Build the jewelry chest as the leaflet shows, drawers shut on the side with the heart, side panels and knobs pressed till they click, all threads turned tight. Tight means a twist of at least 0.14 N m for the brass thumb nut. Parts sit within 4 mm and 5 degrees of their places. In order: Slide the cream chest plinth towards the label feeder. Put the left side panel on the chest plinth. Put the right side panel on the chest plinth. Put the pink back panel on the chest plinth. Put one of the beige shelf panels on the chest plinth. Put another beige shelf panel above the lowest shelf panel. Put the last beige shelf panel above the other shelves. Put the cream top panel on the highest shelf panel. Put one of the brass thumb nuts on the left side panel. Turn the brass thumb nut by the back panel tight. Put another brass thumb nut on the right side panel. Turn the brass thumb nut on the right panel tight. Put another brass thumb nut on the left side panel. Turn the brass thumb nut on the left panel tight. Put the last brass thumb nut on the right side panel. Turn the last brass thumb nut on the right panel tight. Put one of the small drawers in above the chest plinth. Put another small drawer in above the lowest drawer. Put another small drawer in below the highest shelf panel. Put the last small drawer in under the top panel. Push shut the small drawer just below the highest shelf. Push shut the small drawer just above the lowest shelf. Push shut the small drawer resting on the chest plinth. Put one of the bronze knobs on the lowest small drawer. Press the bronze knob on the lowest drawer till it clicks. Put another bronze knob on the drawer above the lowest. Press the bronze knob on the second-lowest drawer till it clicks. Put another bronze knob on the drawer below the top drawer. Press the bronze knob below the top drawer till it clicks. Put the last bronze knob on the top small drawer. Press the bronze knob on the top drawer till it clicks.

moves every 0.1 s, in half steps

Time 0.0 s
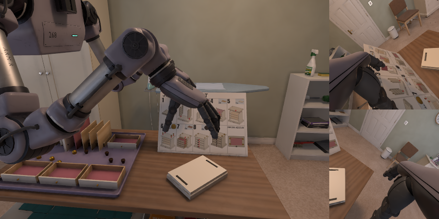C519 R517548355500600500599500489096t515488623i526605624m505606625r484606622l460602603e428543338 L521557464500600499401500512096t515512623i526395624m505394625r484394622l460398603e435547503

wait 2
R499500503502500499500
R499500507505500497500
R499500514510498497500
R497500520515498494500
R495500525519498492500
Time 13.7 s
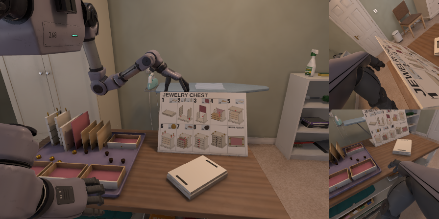C519 R440585334450578537577521560096t515463608i529632605m505632607r482629606l456621587e377501293 L517562490511599500402511516096t515512623i526395624m505394625r484394622l460398603e415551500

Rm500502498r499505495l499503496
R497504499499498498500l499503496 L499498498t500499500i500501500m500502500r500502500l500501501
R489526497494494489500l499503496 L496488488505502502500t500495501i500505501m500505500r500505500l501504502
R478552493490488481500l499503496 L494480480510504502500t500492501i499508501m500508500r501508500l501506503
R472570490489484474500 L496486484507504501500t500490501i499509501m500510500r501510500l502507503
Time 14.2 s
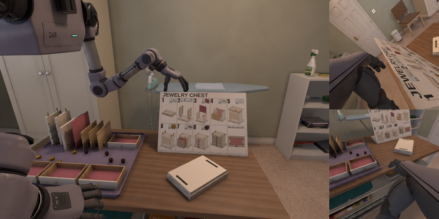C519 R437593333456585530575517564096t515462607i529632605m505633606r481633601l455624583e374505295 L516559487511599504402510518090t515505624i525402626m505400625r485401622l461403606e417552494

R468578492488482473500 Lt500490500i499510500m500511500r501510500l501506503
R468582492488482473500l500501499 Lt500490500i499510500m500511500r501510500l501506502
R468584490487482471500 Lt500489500i499510500m500511500r501510500l501507502
R469582489487482471500 Lt500489500i499510500m500511500r501511500l502508502
R467582488485482472500 Lt500489500i499510500m500511500r501511500l502509501
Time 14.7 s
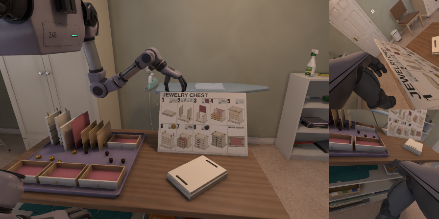C519 R430613330473595516568507573096t515462607i529632605m505633606r481633601l455625581e363518309 L516559487511599505402510519059t515491624i524416626m505416625r486416622l464413609e417553493

R468582490486482474500 Lt500489500i499511500m500511500r501511500l502510500
R467582488488482473500 Lt500490500i499511500m500511500r501511500l502510500
R469580489487482471500 Lt500491500i499511500m500511500r501511500l502509500
R470572491485484472500 Lt500491500i499511500m500511500r501511500l502510500
R482544496491490482500 Lt500490500i499507500m500505500r500505500l502510500
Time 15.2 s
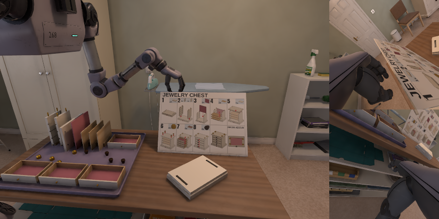C519 R422635327498600501556500583096t515462607i529632605m505633606r481633601l455625581e360528322 L516559487511599505402510519024t515474625i522435626m505435625r488435622l467431609e417553493

R494516497 Lt500491500i499506500m500505500r500505500
Lt500496500m500504500r500504500l501505500
Lt500500499i500503500m500501500l501504500
L498498501t500495498i500504498m500502499
R498492501e500492500 L500490500t500498500i500500499m500501500e501492497
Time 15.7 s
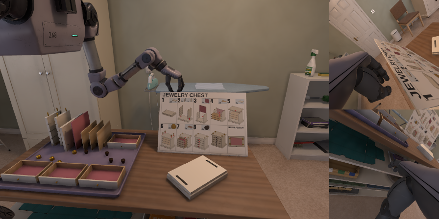C519 R422636326500600500555500583096t515462607i529632605m505633606r481633601l455625581e360528323 L516559487511599505402510519011t515466623i521442625m505439625r488439622l469438610e417553493

R500478500e500478500 L500478500i500499500e501478497
R500462500e500464500 L500464500e501464497
R500452500e498454496 L500452500e504458498
R500446500e496448493 L500444500e506456499
R502452499e498454496 L500452500e504458500
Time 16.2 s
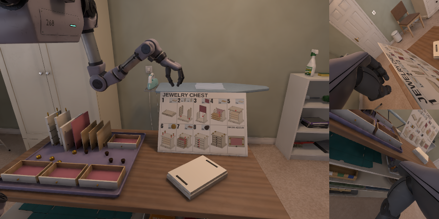C519 R422624326500600500555500583096t515462607i529632605m505633606r481633601l455625581e359519322 L516547487511599505402510518012t515466624i522440625m505440625r488439622l469439609e418544493

R500456500e500458500 L500458500e502458499
R500458500e500458500 L500458500e501458497
R500460500e501460502 L500460500e499458498
R500458500e500458500 L500458500e502458499
R500458500e500458500 L500458500e500458500
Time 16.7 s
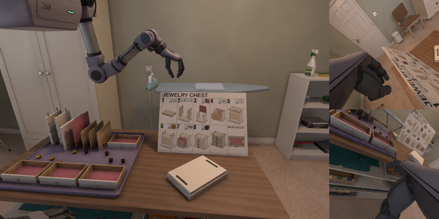C519 R422613326500600500555500583096t515462607i529632605m505633606r481633601l455625581e359507322 L516536487511599505402510519012t515466624i522440625m505440625r488439622l469439609e418533493

R500460500e501460502 L500460500e499458498
R500470500e506468508 L500470500e495460498
R500484500e506480508 L500482500e494470497
R500494500
hold
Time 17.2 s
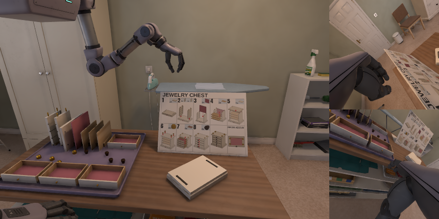C519 R422608326500600500555500583096t515462607i529632605m505633606r481633601l455625581e360500323 L516531487511599505402510519012t515466624i522440625m505440625r488439622l469439609e417524492

hold
hold
hold
B500500502
B501499508
B502497516
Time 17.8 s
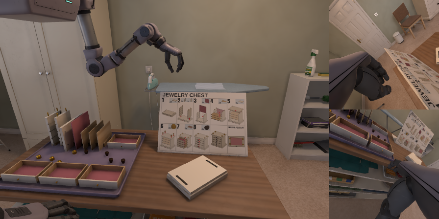C519 R424608327499600500554500584096t515462607i529632605m505633606r481633601l455625581e361500322 L515531489511599505402510517012t515466624i522440625m505440625r488439622l469439609e417525492

B504495525
L500500500 B505494533
B506493541
B506492548
B507490555
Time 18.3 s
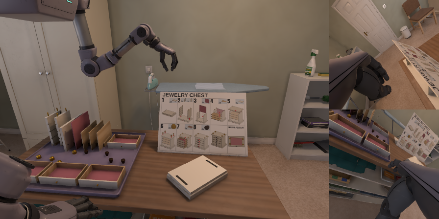C519 R440608327500600500541500591096t515462607i529632605m505633606r481633601l455625581e376500315 L507531501510599506401510503012t515466624i522440625m505440625r488439622l469439609e410525491

B508489561
B510488567
B511488573
B511487576
B511487578
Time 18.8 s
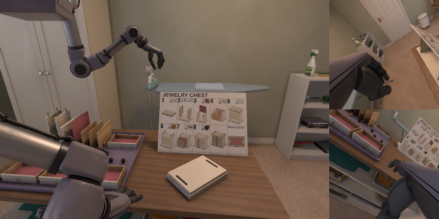C519 R469608335500600500517500599096t515462607i529632605m505633606r481633601l455625581e409500307 L489531521508599508403510477012t515466624i522440625m505440625r488439622l469439609e398525486

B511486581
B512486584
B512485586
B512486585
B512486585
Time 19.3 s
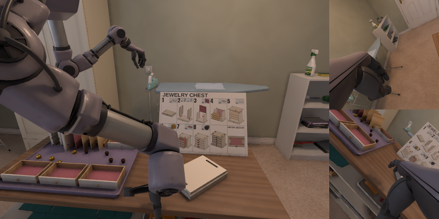C519 R499608354500600499485501599096t515462607i529632605m505633606r481633601l455625581e450500309 L461531537505599510415510449012t515466624i522440625m505440625r488439622l469439609e385525476

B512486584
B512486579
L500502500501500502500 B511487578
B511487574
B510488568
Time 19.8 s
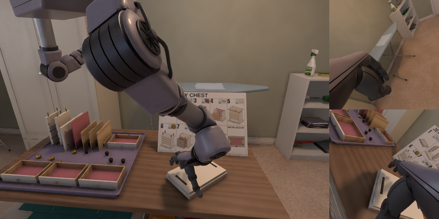C519 R521608379500600499458500591096t515462607i529632605m505633606r481633601l455625581e488500322 L433531544502599512433510427012t515466624i522440625m505440625r488439622l469439609e377525463

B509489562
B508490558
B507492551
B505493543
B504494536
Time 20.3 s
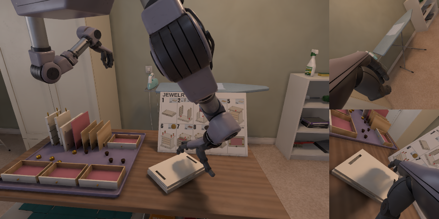C519 R530608398500600499442500581096t515462607i529632605m505633606r481633601l455625581e510500338 L413531543499599512448510415012t515466624i522440625m505440625r488439622l469439609e374525454

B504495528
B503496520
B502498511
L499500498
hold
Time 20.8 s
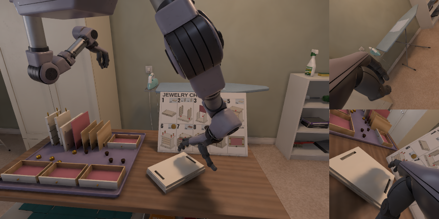C519 R532608404500600499438500578096t515462607i529632605m505633606r481633601l455625581e517500343 L408531543499599512452510413012t515466624i522440625m505440625r488439622l469439609e373525450

hold
hold
hold
R468492499500502500500
R434486499
R410482501500504500500
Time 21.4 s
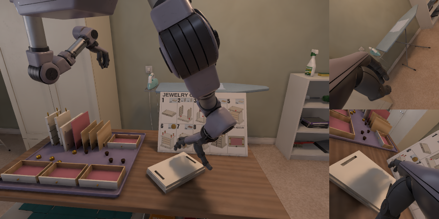C519 R526606404500600499438501579096t515462607i529632605m505633606r481633601l455625581e512500340 L408531543499599512452510413012t515466624i522440625m505440625r488439622l469439609e373525450

R412482504500506500500
R432502505500508500500
R457524505
R482522505503502501500
R494508501
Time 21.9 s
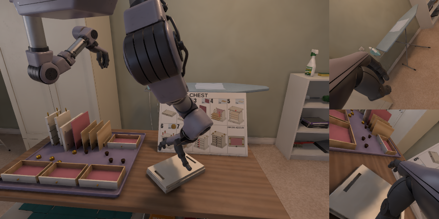C519 R511608405500600500442500581096t515462607i529632605m505633605r481633601l455625581e498502338 L408531543499599512452510413012t515466624i522440625m505440625r488439622l469439609e373525450

hold
hold
R500526500
R502550499
R501552502
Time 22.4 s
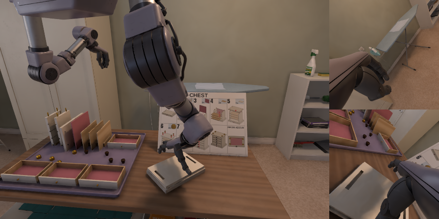C519 R511613405500600500442500581096t515462607i529632605m505633605r481633601l455625581e497505341 L408531543499599512452510413012t515466624i522440625m505440625r488439622l469439609e373525450

R500542500
R502532499499500498500
R500524500
hold
hold
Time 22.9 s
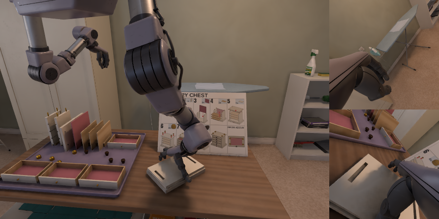C519 R511620405501600499442501582096t516462607i529632605m505633605r481633601l455625581e496509346 L408531543499599512452510413012t515466624i522440625m505440625r488439622l469439609e373525450

hold
hold
R497504499t500501500i500496503m500496503r500497504l501497504
Rt500505503i499493506m500493506r501493507l501494508
Rt500508507i499490509m500490509r501490509l502492510
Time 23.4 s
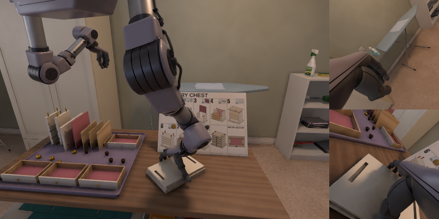C519 R511620404501600499442502581096t515462607i528627609m505628610r482628607l456621587e496509346 L408531543499599512452510413012t515466624i522440625m505440625r488439622l469439609e373525450

Rt500510509i499490509m500490509r501489509l502491510
Rt500510509i499490508r501495504l501496505
Ri500500499m500499500r500498502l501495504
Rt499509506i500495503m500497501r500498501l501496504
Rt499515507i499489505m500493502r500496502l501497503
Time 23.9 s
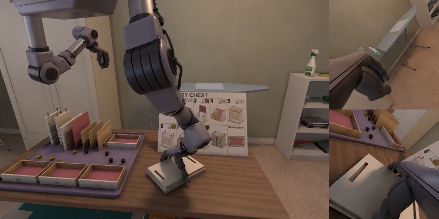C519 R511620404501600499442502581096t516469614i528623614m505623615r482622612l458612597e496509346 L408531543499599512452510413012t515466624i522440625m505440625r488439622l469439609e373525450

R496506502t499525511i499482508m500489504r500494503
Rt499530512i499481507
R499506498501492502500t499528512i499484506
R501506493501478502500i499484506r500495502
R501506488501466502500i499483507m500490503
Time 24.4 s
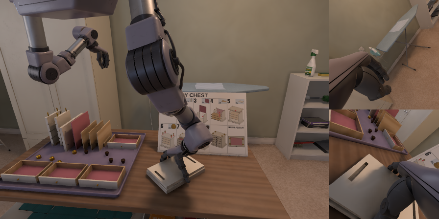C519 R511620405501600500438500578096t518472616i528621615m505621617r482620613l459610598e497509347 L408531543499599512452510413012t515466624i522440625m505440625r488439622l469439609e373525450

R504506486498458501500t495525509i499482507r500495502
R508506489498456501500t493525509i499482507
R510506493499456503500t493525509i499481507
R512506493498456501500t492524509i500481508m500489503
R515506494498456501500i500481508
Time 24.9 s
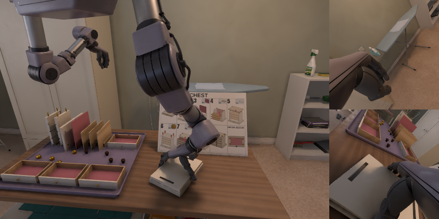C519 R514620402500600500414500550096t518471615i528620615m505620617r483620613l459610598e501512351 L408531543499599512452510413012t515466624i522440625m505440625r488439622l469439609e373525450

R518506495500456500500t492525509i500481507
R522508495500456500500i500482507m501491503
R526508497498456501500i500482507
R529506496498456501500i500481507m501490503
R533506494498454501500t492523508i500481507m501489502
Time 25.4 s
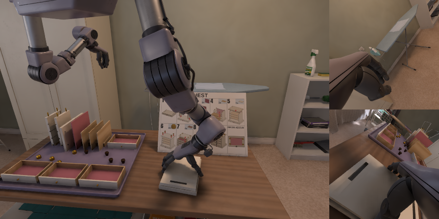C519 R518620402500600501403500523096t516472616i528621615m505620617r483620613l459610598e504515358 L408531543499599512452510413012t515466624i522440625m505440625r488439622l469439609e373525450

R537506494498454501500i500481507m501489502r501495502l499500499
R543506495500458500500t494522508i500481507m501489502
R552506495499460498500t496521508i500481507m501489503l499500500
R562506492497468499500t501528510i499483506m500491502r500496502
R570506490
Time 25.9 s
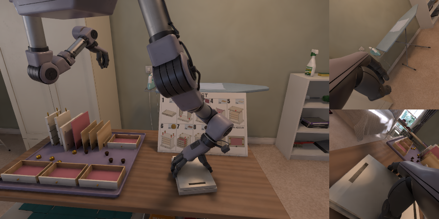C519 R530620400500600500401500489096t512473616i528621615m505621616r482621613l458610597e509517367 L408531543498599512452510413012t515466624i522440625m505440625r488439622l469439609e373525450

R558506489499492498500t503529511i499483507
hold
hold
hold
hold
Rt501514507i499491505m500495502r500497501 L486508478499484498500t500504500i500497500m500496500r500497500l499496500
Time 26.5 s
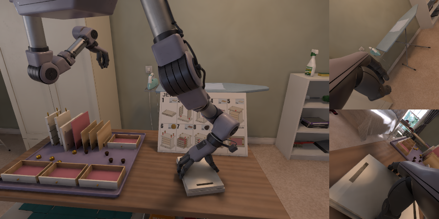C519 R535620399501600501401501487096t512473616i528622614m505622616r482622612l458611597e513517369 L408531543499599512452510413012t515466624i522440625m505440625r488439622l469439609e373525450

Rt500499500i500500501m500499500r500500501l500499500 L470514457499468498500t500507500i501493500m500493500r499493500l499493500
Rt500499499i500500499m500500499r500501500l500501500 L461520444499462498500t500508500i501493500m500493500r499493500l499493500
R507506496t500498498i500499500m500500499r500500499l500502499 L459520445499460498500
Rt500497496i500499500r500500499 L459522445499460498500m500498500r500498500
R505500497m500500499r500500499l500501499 L460524442499460498500
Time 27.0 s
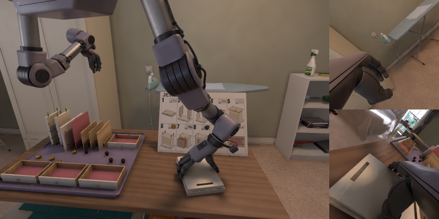C519 R535620399501600501401501487096t511473616i528626611m505626614r482626610l458612596e513517370 L398535530497599510484510402027t515474624i522432625m505432625r487432622l467431610e375525431

R503478496498500501500t501495494i500503497m500503496r500503497l499504497 L460524442497462499500
R501452497498502501500t503492491i501505493m500505493r500503496l498509491 L458524443496462497500
R504432503501510502500t504492492i501507491m500508491r499507493l498507493 L459524445498462496500
R503426510501520502500t502494496i501504495m500505495r499506494l498507492 L459524445499460498500
R504426520501530502500t501496497l498507492 L458526443497460499500
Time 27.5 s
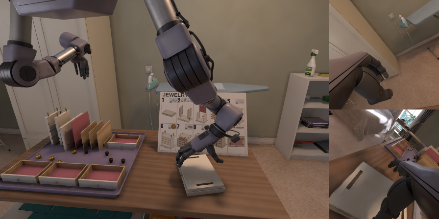C519 R536608400501600500400501494096t515465608i529632603m505633604r481632603l456620588e517510358 L387541515497600508519508402028t515475624i522432625m505432625r487432622l467431610e376520411

R504432532503536501500i500500501m500500501r500501499 L458528443497460499500
R502438542505538502500 L457528446499462498500
R504440546504538503500 L459528445499462498500
R505442547504538503500l500501499 L459528445497462499500
R504444550503538501500 L460530447497460499500
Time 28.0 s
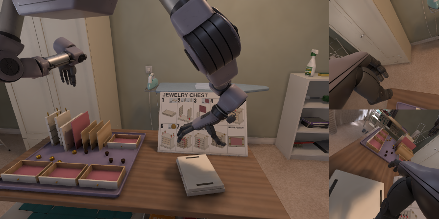C519 R537593409501600502403500524096t515463607i529633604m505633605r481633602l455625582e528498349 L377548501497600505549506413028t515475624i522432625m505432625r487432622l467431610e373512397

R505444552504540500500 L459532445497460499500
R506446554504540500500 L460532447499460498500
R506448554504538500500 L461534448499462498500
R504450554504536500500 L461536448499462498500
R505450556505538502500 L462538450497462499500
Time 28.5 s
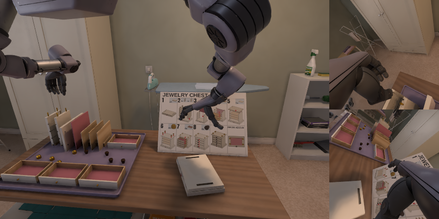C519 R539577424502600504419499559096t515463607i529632604m505633605r481633602l455625581e537487345 L365557485498600503579503439028t515475624i522432625m505432625r487432622l467431610e368506389

R505448556504538503500 L463542452496460497500
R506448558503538501500 L466546454498460496500
R504450559504538498500 L469550460499462498500
R504452559504538500500 L478556471497466499500
R506452558504538500500 L487554484497472499500
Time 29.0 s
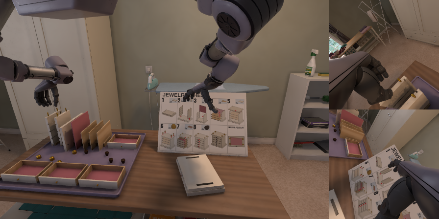C519 R540564439503600506444497583096t515463607i529632604m505633605r481633602l455625581e540483345 L357570474500600501595501469028t515475624i522432625m505432625r487432622l467431610e362504389

R507452560504538500500 L494536494499482498500
R506452558504538498500
R504454559504538498500
R504452559504540498500
R505454556503538501500
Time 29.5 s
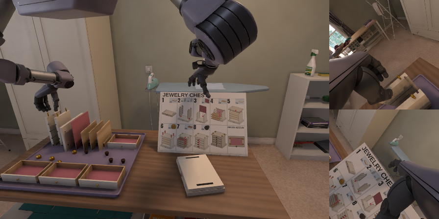C519 R542552453505600507473495596096t515463607i529632604m505633605r481633602l455625581e531495349 L356575473500600500597500477028t515475624i522432625m505432625r487432622l467431610e362505391

R504454559503538501500
R505454561504538498500 L500500500
R505454561504538498500
R506456558502536499500
R507456560502536499500
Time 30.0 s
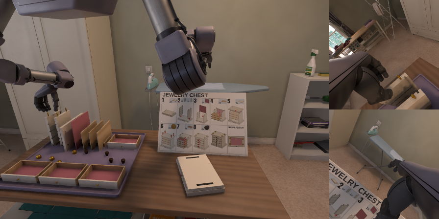C519 R544539470508599507511492599096t515463607i529632604m505633605r481633602l455625581e513517370 L356575473500600500597500477028t515475624i522432625m505432625r487432622l467431610e362505390

R504458559502538499500
R503464553502536499500
R502476533499522498500
hold
R502502499499500498500
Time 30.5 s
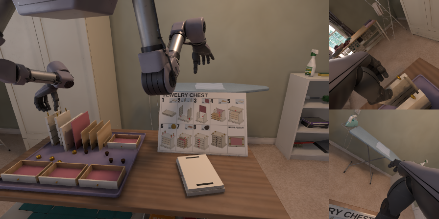C519 R545531481509599507534491593096t515463607i529632604m505633605r481633602l455625581e498525394 L356575474500600500597500477028t515475624i522432625m505432625r487432622l467431610e362505391

hold
hold
R500500500 L501514502
L503530501
L503540501499500503500
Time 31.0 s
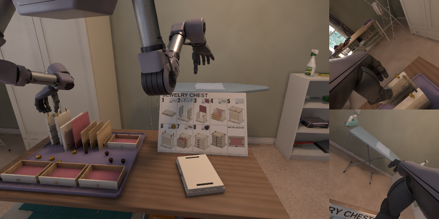C519 R545531481510599507534490593096t515463607i529632604m505633605r481633602l455625581e498525394 L356578474500600500597500477028t515475624i522432625m505432625r487432622l467431610e362506391

L500542500
L500534500500500500500
L499522498
L499510498
hold
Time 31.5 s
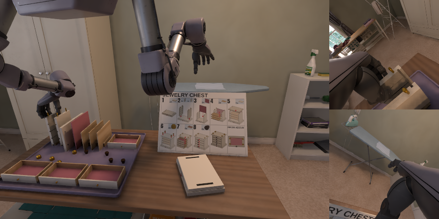C519 R545531481510599507534490593096t515463607i529632604m505633605r481633602l455625581e498525394 L356585473499600500597500477028t515475624i522432625m505432625r487432622l467431610e363508393

hold
hold
Lt500496500i500504500m500504500r500504500l501504500
Lt500495500i500505500m500505500r500505500l501505500
Lt500495500i500505500m500505500r500505500l501505500
Lt500496500i499505500m500505500r500506500l501506500
